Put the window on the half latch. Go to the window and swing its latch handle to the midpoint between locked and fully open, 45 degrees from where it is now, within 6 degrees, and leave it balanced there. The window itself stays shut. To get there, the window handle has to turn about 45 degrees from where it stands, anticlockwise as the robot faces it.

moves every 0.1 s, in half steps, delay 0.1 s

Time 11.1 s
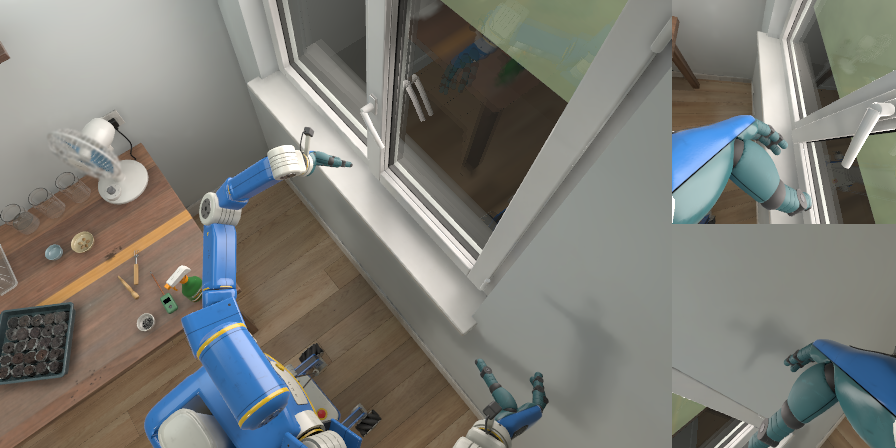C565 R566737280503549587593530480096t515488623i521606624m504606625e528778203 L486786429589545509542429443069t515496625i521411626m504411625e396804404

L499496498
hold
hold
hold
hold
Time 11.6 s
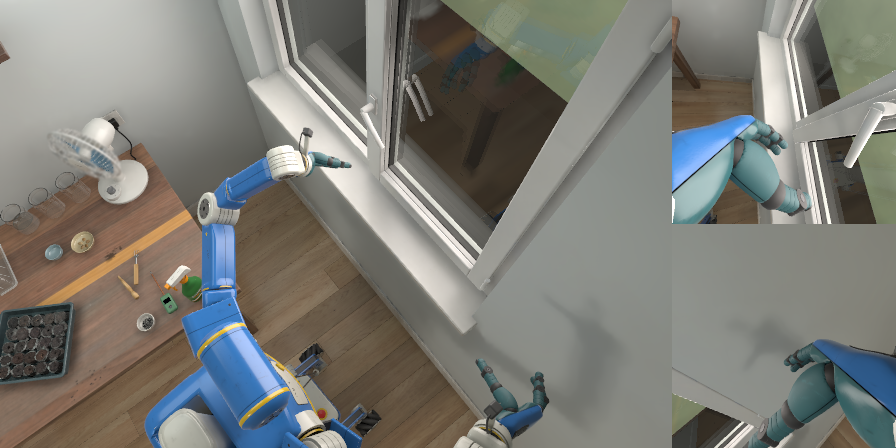C565 R567737280503549587593530480096t515488623i521606624m504606625e528778203 L485786428589545508542429443069t515496625i521411626m504411625e395804403

hold
hold
hold
hold
hold
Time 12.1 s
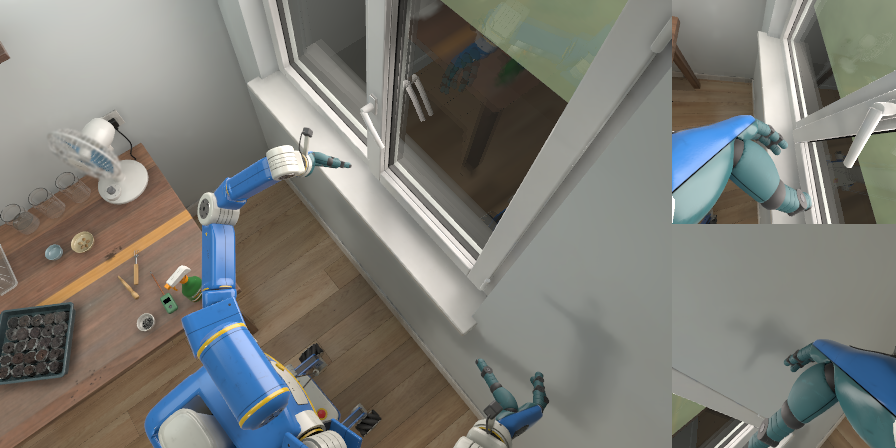C565 R567737280503549587593530480096t515488623i521606624m504606625e528778203 L485786428589545508542429443069t515496625i521411626m504411625e395804403

done
